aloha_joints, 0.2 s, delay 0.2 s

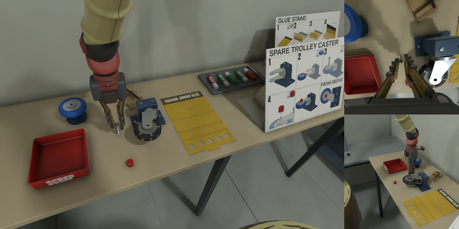R joints -23 30 28 86 0 36 -158, 593 237 63, 1 0 -100, 0 -100 0, 15. Torso joints 262. Base. Camera 131 202 562, 66 -23 -72, -26 -96 6
[-0.397, 0.515, 0.492, 1.495, 0.003, 0.626, -2.751, 0.11, 0.262, 0.000, 0.000, 0.000]

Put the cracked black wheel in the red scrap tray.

[-0.519, 0.417, 0.521, 1.547, -0.463, 0.668, -2.226, 0.41, 0.262, 0.000, 0.000, 0.000]
